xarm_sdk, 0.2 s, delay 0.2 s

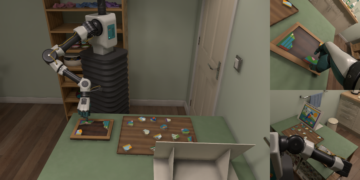R 239 -502 64, -3 7 -100, 52 -85 -7, 26, tips 15 19 124, 15 75 126, 6 43 74, -10 40 66, -21 39 59. Base. Camera 1147 -1275 898, -49 73 -48, 83 56 -1
arm.set_servo_cartesian([239.4, -502.0, 64.1, -175.7, -0.4, 31.5])
arm.set_gripper_position(226)
arm.move_thumb(15.0, 18.9, 124.2)
arm.move_index(14.9, 75.5, 125.8)
arm.move_middle(6.1, 43.5, 73.7)
arm.move_ring(-9.7, 40.1, 65.8)
arm.move_little(-21.3, 39.3, 59.2)
base.move(0.0, 0.0, 0.0)

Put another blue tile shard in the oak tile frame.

arm.set_servo_cartesian([237.9, -499.5, 65.8, -175.8, -0.4, 31.6])
arm.move_thumb(15.1, 19.0, 124.2)
arm.move_index(14.8, 75.2, 125.8)
arm.move_middle(5.8, 43.8, 73.5)
arm.move_ring(-9.8, 40.1, 65.6)
arm.move_little(-21.0, 39.2, 59.3)
base.move(4.6, -9.2, 1.0)
